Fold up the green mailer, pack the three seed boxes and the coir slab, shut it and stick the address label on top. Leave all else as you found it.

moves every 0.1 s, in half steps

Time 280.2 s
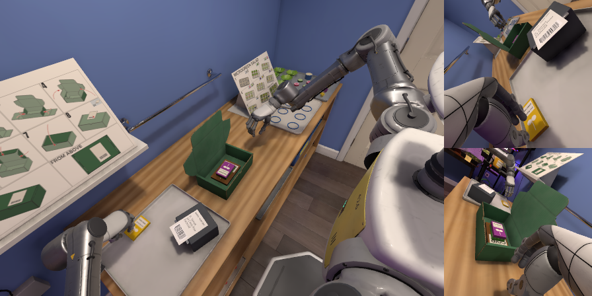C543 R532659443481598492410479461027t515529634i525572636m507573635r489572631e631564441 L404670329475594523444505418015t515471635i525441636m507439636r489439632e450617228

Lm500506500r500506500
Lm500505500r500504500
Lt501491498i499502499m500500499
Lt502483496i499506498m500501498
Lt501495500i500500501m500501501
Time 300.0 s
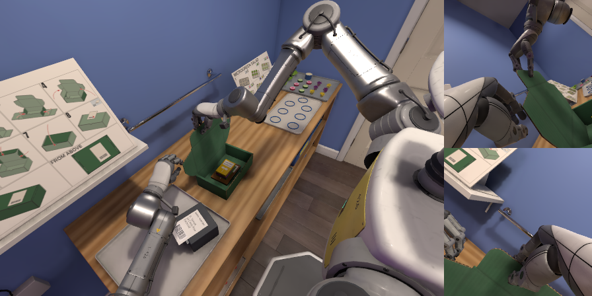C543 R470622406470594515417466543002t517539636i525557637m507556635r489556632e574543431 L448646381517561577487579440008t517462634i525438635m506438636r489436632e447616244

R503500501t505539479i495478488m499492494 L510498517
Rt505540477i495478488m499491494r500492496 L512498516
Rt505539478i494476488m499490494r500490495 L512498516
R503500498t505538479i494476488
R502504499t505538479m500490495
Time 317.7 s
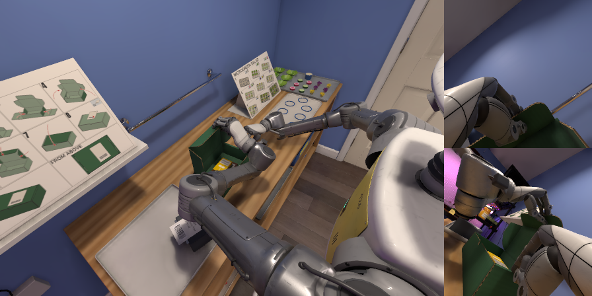C543 R514669429437567460444426464000t523548587i518555635m507547580r489543572e634631433 L488630422423524559519597486000t517457633i525445635m505444634r488445631e477616325

L490556503524500530500t496466482e541578495
L486548508521502525500t496465482i495524487e538566494
Ri501491497 L486538508515502519500t496464482e534554495
Ri501491497 L490528503508502509500t496464482
Ri501491497 Lt505461478i496522488r501506498
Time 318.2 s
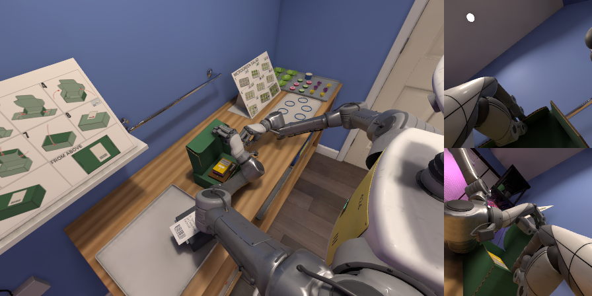C543 R514669429437567460444426464000t523548587i518554635m507547580r489543572e634631433 L486637423420497560497600502000t517458634i524444635m505443634r488444631e486630324

Lt505461479
Ri502490496 L496512500t505462479r500507497
L496510500497500495500t503471486i497519491m500509496r500506497
Ri502489496 L501502497493500488500t501490497i499507498m500503499r500503499e494508490
L503492494486500480500t500501500i500501500m500501500r501500500e485510481
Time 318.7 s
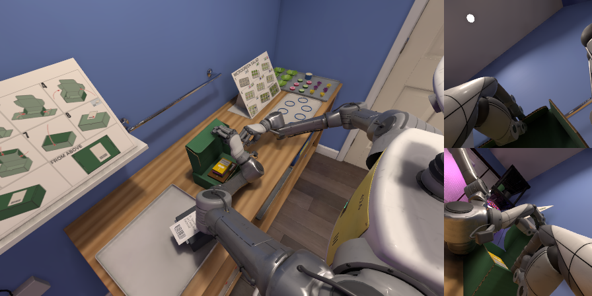C543 R513669429437567460444425464000t523548587i518554635m507547580r489543572e633631433 L486638423420499560499600501000t517457634i523442636m505441635r489442632e485630324

L508484491484500477500t500501500i501500500m500500499e480504481
Ri502489496 L508480491485498478500t500501499m500500499r500500499
Ri502489496 L508480491485498478500i500500499m500499499r500500499
L505480493485498478500t500501500i499500499m500499500r500499499
Ri501488495 L500482496483498478500t499505500i499496499m500495500r500495500
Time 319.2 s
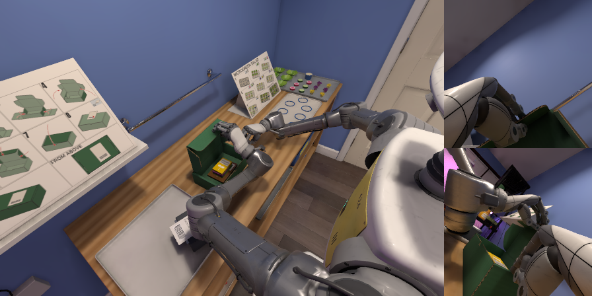C543 R513669429437567460444425464000t523548587i519553635m507547580r489543572e634631433 L488634422422522558518598487004t517459633i524440636m505439634r489440632e481630320

L494486501481500474500t499508501i500489499m501490501r500491499
L490488503480500472500t498511500i500485498m501485500r499485499
Ri502488495 L489490504481500474500t498510501i500484498m501488501r500487500e490490499
Ri502487495 L489490504481500474500i500492499m501494500r500492500e492488502
L490490506480500472500i501500501m500500501r500498500e495488503
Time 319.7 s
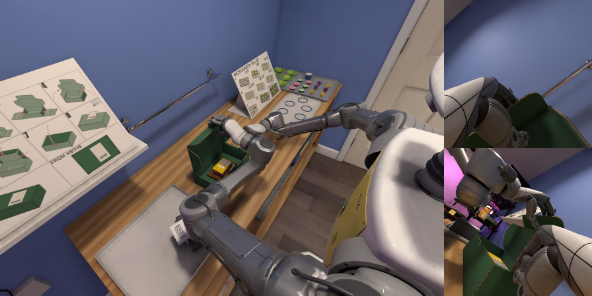C543 R513669429437567460444425464000t523548587i518553635m507547580r489543572e634631433 L485632423430550551540587470034t515473634i524421634m506423635r489424631e478628319

L490492506478500469500t499504500i501500502m500498500r500497500
L490496506477498467500t499507499i500497501m500494500r500494500
Ri502487495 L490500506476498466500t499507500i500495501m500493500r500493500
L490502506476498466500t499505500i500496500e504488511
L488502507476498466500
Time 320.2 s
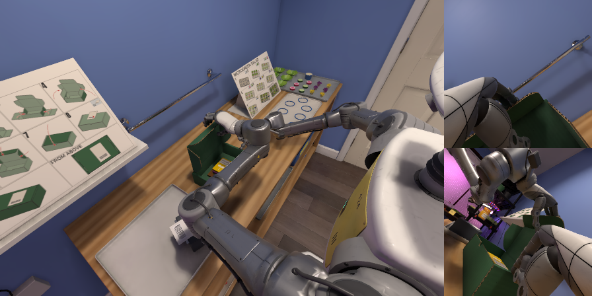C543 R513669429437567460444425464000t523548587i518552635m507547580r489543572e634631433 L483634424449578537563563455047t513481634i525418636m506417635r489417631e478626320

L489500504476498466500m500501500r500501500
L499504498477500467500t499503500i500497500m500497500r500497500
L509508492478500469500t499507500i500493500m500493500r500494500
L516510488478500469500t499507500i500492500m500492500r500492500e511492515
L518512487478500469500i500495500e502480512
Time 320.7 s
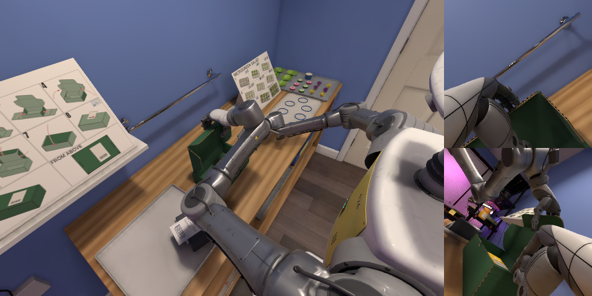C543 R513669429437567460444425464000t523548587i518552635m507547580r489543572e634631433 L485636423475595518578531445060t512487634i525411635m506411635r489411631e480624324

Ri503487494 L517512486478500469500e495470512
L517510486479500471500e493466511
L522506483485500481500t499504500i500497500m500497500r500497500e490470506
Ri496487494 L529504479491500489500t499507500i500493500m500493500r500493500e487474501
Ri494490495 L534504476496500493500t499508500i500491500m500492500r500493500e486476499
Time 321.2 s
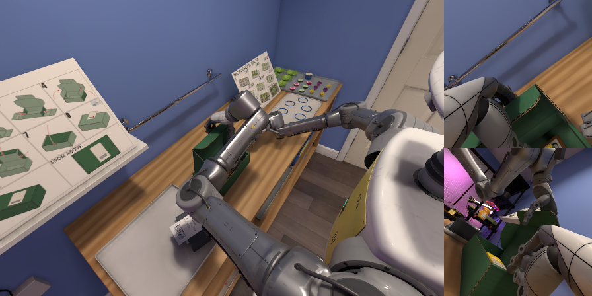C543 R513669429437567460444425464000t523548587i525551634m507547580r489543572e634631433 L491639419495600503581506442071t512492634i525405635m506405636r489405631e478617325

Ri496488495 L534504476497500495500i500493500m500494500r500495500e487478498
Ri502487494 L531504478495500496500m500497500e488476500
R500508500i502486494 L532506479494500494500t499504499i500496499m500496499r500496500e488474500
Ri502489495 L529508481493500492500t499505499i500495499m500495499r500494500e494482501
Ri502489495 L525510483495500491500m500495500r500494500e496488500
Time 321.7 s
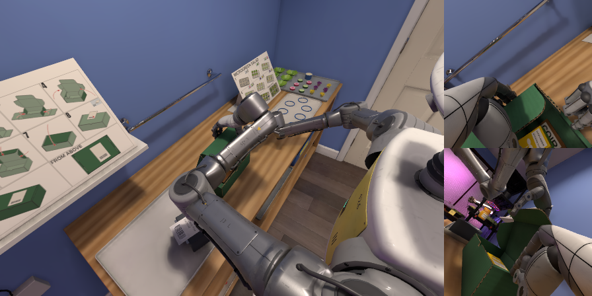C543 R514668429437567460444425464000t522547587i521549634m507547580r489543572e634630433 L500641413500600500582500442090t510500634i525393634m506394635r489396631e475611324

L523512484495500491500m500498500e497494499
L521512484496500493500i499501501m500501500e497496499
Ri497492496 L521512484494500494500i499503501m500503500r500502500e498492501
L519512485493500492500t500497500i500504501m500501500e499492503
Ri499493497 L515514489m500502501r500505500e498492501
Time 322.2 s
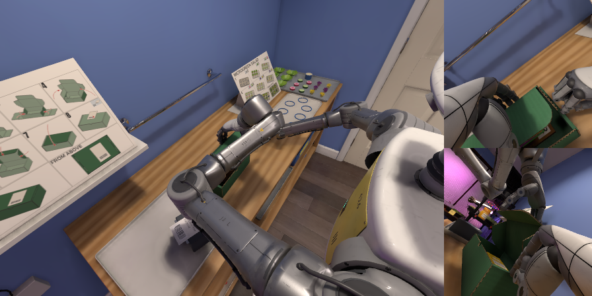C543 R514668429437567460444426464000t522547587i519548633m507547580r489543572e634630433 L505644410505600496582493443094t510501633i525391634m506391634r489394631e474609324

Ri500494497 L506514494497500495500t500491501i500507502m500504501r500505500e496488500
L501516497t500493501e496488500
Ri501493497 L499518498498500497500t500493500i500507501m500504500r500503500e496488500
Ri499497499 L499518498498500497500t500493500r500502500e495488499
L499518498t500493500e498492501
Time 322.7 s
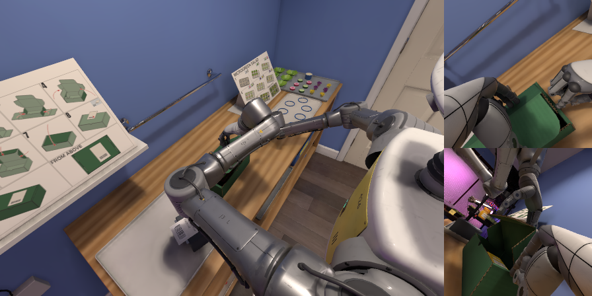C543 R514669430437567460444426464000t522547587i519548633m507547580r489543572e634631433 L506648409508599494581490443080t511493634i525398636m506396635r489400631e472606324

L499516498501500502500t500495500i500505500m500504500r500504500e498490501
Ri500495498 L497514499507500508500t500496500i500505500m500504500r500504500e499488503
Ri499496498 L497512499510500513500t500495500i500505500m500504500r500504500e498488501
L497512499511500515500t500495500i500504500m500504500r500503500e499486503
L497514499514500520500t500494500i500503500r500503500e503494505
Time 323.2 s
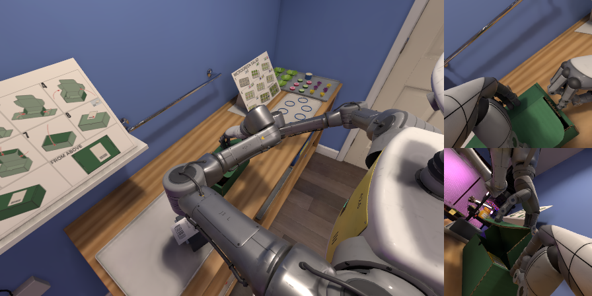C543 R514669430437567460444426464000t522547587i519548633m507547580r489543572e634630433 L506652410500600499582500442070t512489634i524404636m506401635r489405631e471603324

L497512499518500524500t500494500i500503500m500503500r500503500e505502504
L499508498513500518500t500493500i500503500m500503500r500503500
Lt500494499i500503500m500503500r500503500
Ri499497498 Lt500494499i500504500m500503500r500503500
Ri499497498 Lt500495499i500505500m500503500r500503500
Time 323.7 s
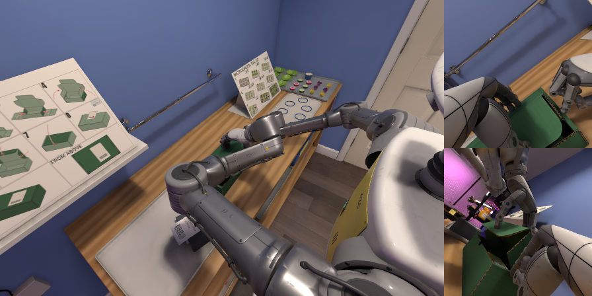C543 R514669430437567460444426464000t522547587i519548633m507547580r489543572e634630433 L505654410488599507581514443063t513485634i525407635m506406635r489409631e472603325

Ri499498499 L499500498503500501500t500494500r500503500
Ri498498499 L499506498509500511500t500494500i500505500m500503500
Ri498499499 L499510498516500523500t500494500i500505500r500502500
Ri497501500 L499510498520502528500t500494500i500505500m500502500r500502500
Ri497502500 L497510499519502526500t500494500i500504500m500502500r500502500
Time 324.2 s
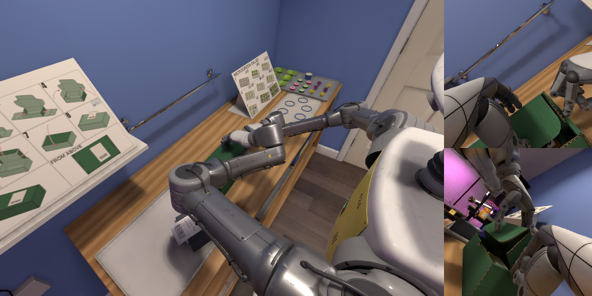C543 R514669430437567460444426464000t522547587i519548633m507547580r489543572e634630433 L505655410476596517578529445056t513482634i525411636m506409635r489413631e473604325

Ri496503500 L496510500519500526500t500494500i500504500m500503500r500502500e513504511
Ri496503500 L496510500519498526500t500494499r500503500
Ri496503500 L497508502519500526500t500494499i500504500m500503500r500503500
Ri496503500 L498506501518500524500t500494499r500503500
Ri496504500 L498504501512500516500t500495500i500504500m500502500
